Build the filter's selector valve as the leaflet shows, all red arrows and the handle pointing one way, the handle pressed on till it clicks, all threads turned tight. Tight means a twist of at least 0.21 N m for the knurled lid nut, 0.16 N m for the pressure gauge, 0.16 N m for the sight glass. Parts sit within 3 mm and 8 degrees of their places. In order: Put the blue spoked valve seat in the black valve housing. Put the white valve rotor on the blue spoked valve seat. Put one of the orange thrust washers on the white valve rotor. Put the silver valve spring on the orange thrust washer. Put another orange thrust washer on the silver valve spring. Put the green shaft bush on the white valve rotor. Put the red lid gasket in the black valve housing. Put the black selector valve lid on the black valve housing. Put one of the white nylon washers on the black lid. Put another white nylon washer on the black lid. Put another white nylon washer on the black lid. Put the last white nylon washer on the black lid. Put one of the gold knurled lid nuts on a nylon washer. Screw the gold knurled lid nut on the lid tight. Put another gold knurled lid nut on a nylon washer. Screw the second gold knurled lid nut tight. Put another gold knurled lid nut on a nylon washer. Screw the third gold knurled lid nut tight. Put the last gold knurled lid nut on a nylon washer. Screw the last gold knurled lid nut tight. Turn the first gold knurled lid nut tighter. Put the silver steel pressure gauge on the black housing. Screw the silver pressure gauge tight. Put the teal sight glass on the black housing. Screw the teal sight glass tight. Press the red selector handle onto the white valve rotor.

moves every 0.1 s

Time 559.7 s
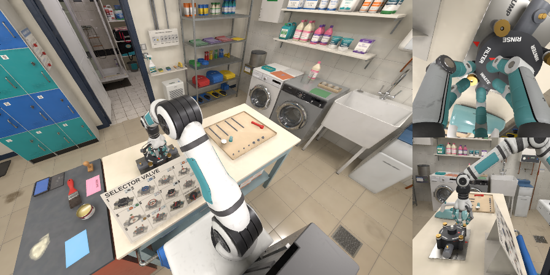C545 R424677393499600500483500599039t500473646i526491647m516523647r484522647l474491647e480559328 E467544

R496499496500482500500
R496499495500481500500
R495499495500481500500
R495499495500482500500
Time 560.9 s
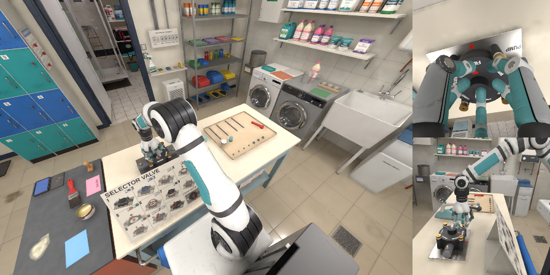C544 R416677388500600499415500553039t500473646i526491647m516523647r484522647l474491647e477560326 E467544

R495499496500481500500
R495499496500482500500
R495499495500482500500
R496499495500481500500
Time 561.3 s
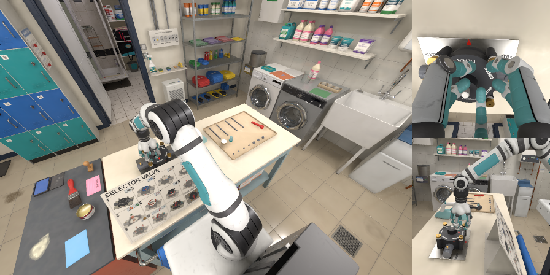C545 R413677386500600499404501527039t500473646i526491647m516523647r484522647l474491647e475561325 E467544

R496500495500481501500
R496500496500482501500
R495501496500482500500
R495501495500481500500
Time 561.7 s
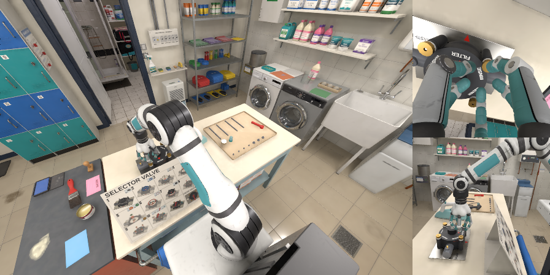C544 R411677385500600499400500500039t500473646i526491647m516523647r484522647l474491647e474561325 E467544

R495503495500481500500
R494504495500481500500
R495509496500485500500
R497514497500491500500
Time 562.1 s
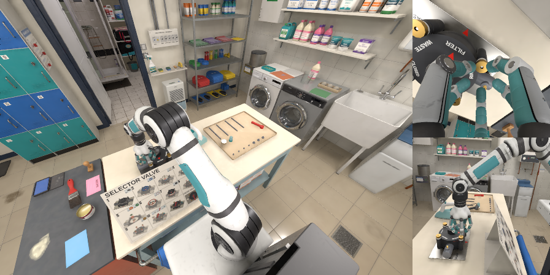C544 R408680383501600499404501473039t500473646i526491647m516523647r484522647l474491647e472563325 E467544

R500513498500495500500
R501506499
hold
hold
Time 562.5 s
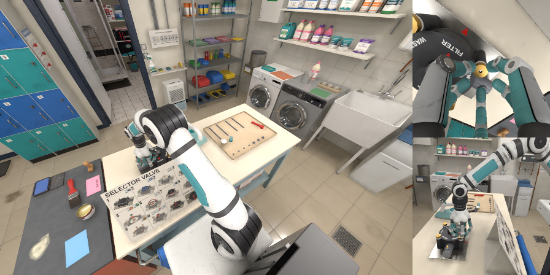C544 R408684382501600499405501469039t500473646i526491647m516523647r484522647l474491647e471565326 E467544

R502503500
R503509500
R503514500
R502515500
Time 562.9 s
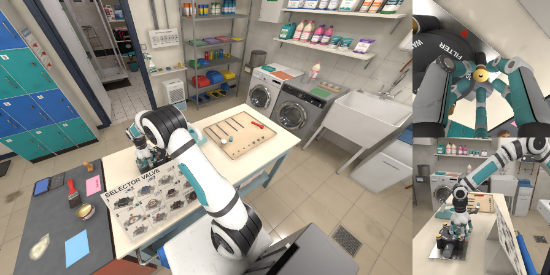C544 R408686382501600499405501469039t500473646i526491647m516523647r484522647l474491647e470566327 E467544

R502509500
hold
hold
hold
Rt500503500i496502500m498496500r502497500l504501500
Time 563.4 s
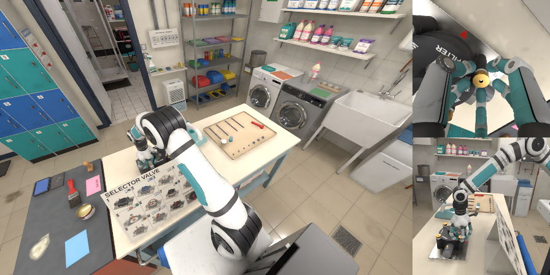C544 R408690382501600499405501469039t500473646i526491647m516523647r484522647l474491647e469567327 E467544

R501499500500501501500t500504500i495502500m497495500r503496500l505502500
Rt500504500i495502500m497495500r503496500l505502500
R501499499500501500500t500504500i494502500m497495500r503496500l505502500
R501499499500501500500t500504500r503496500l504501500
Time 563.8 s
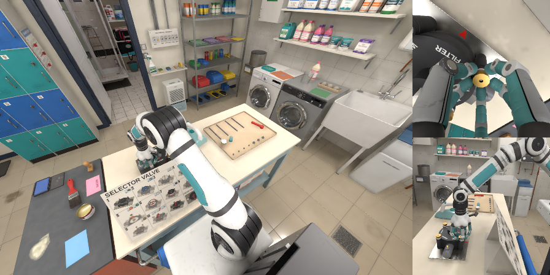C544 R408690382500600499405500470029t500477646i521493647m513518647r486518647l479493647e469567327 E467544

R501499500500502500500t500502500i499500499m499499499r501499499l501500499
R502499500500505500500t500504498i492503496m495493496r505494496l509503496
R502499500500509500500t500509495i486505491m491487491r508489492l515505491
R502499500500524500500t500510495i484505491m490486491r509487492l516505491
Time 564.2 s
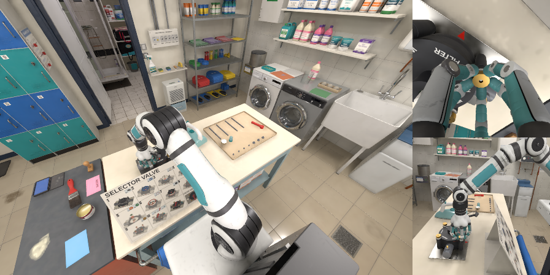C545 R408690382501600499403500477023t500480646i518494646m512516646r489516645l482494646e469567327 E467544

R501498499500539500500t500510495i485505491m490486491r508487492l516505491
R501498499500546500500t500511494i483506490m488485489r509486491l518505490
R502498499500548500500t500513493i481507488m487483487r511484489l520507488
R502498499500548501500t500515491i478508486m486481485r512482487l522507486
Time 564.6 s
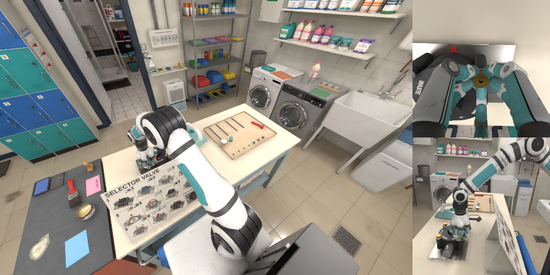C545 R408690382500600499408501540021t500481645i517494645m511515646r490515645l482494646e469567327 E467544

R502498499500548501500i478508485m486479484r513481486l523508485
R501498499500548500500
R501498499500548500500t500515491i477508485m486479484r513480485l524508484
R501498499500548500500i477508484m485479483
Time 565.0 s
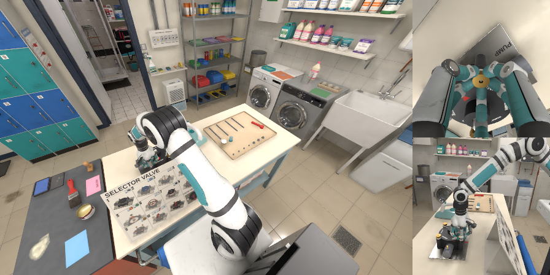C545 R408690382499600499457500590021t500481645i517495645m511515646r490515645l482494646e470567327 E467544

R501498499500548500500
R501498499500548500500
R501498498500548500500
R501498499500548501500t500516491m485478483r513479484
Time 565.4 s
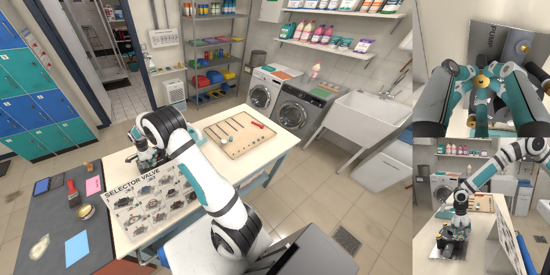C545 R408690382499600500526500597021t500481645i517494645m511515646r491516645l482495645e469567327 E467544

R500498499500545501500
R501498499500529500500i478511484r510477484l526504484
R501498498500511500500i480514485m481482483r508475484l527500484
Rt500514491i481516485m480484484r505474485l526497484
